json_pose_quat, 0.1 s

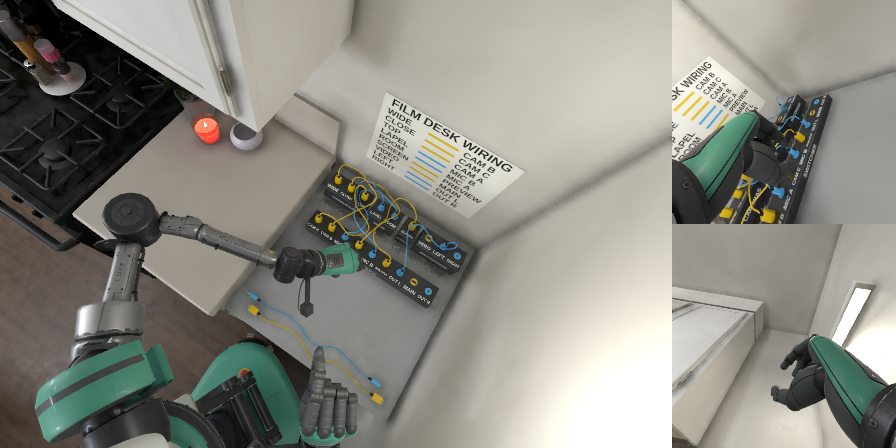R 358 57 512, 54 80 27, -12 -24 96, 16, tips 15 25 124, 15 69 125, 7 43 74, -10 40 67, -21 39 60. L 554 201 144, 34 -2 -94, -88 36 -33, 12, tips 15 -27 125, 15 -66 126, 6 -43 75, -10 -40 67, -22 -39 60. Base. Camera 346 77 1028, 25 27 -93, 86 -51 8
{"right": {"position": [0.358, 0.057, 0.512], "rotation": [0.219, 0.187, 0.574, 0.766], "gripper": 0.016, "thumb": [0.015, 0.025, 0.124], "index": [0.015, 0.069, 0.125], "middle": [0.007, 0.043, 0.074], "ring": [-0.010, 0.040, 0.067], "little": [-0.021, 0.039, 0.060]}, "left": {"position": [0.554, 0.201, 0.144], "rotation": [0.139, -0.557, 0.812, -0.105], "gripper": 0.012, "thumb": [0.015, -0.027, 0.125], "index": [0.015, -0.066, 0.126], "middle": [0.006, -0.043, 0.075], "ring": [-0.010, -0.040, 0.067], "little": [-0.022, -0.039, 0.060]}, "base": [0.000, 0.000, 0.000]}

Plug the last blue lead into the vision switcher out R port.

{"right": {"thumb": [0.015, 0.025, 0.125], "little": [-0.021, 0.039, 0.059]}, "left": {"position": [0.536, 0.152, 0.138], "rotation": [0.091, -0.605, 0.779, -0.138], "thumb": [0.015, -0.028, 0.125], "index": [0.015, -0.065, 0.126], "ring": [-0.010, -0.040, 0.066], "little": [-0.021, -0.039, 0.059]}}
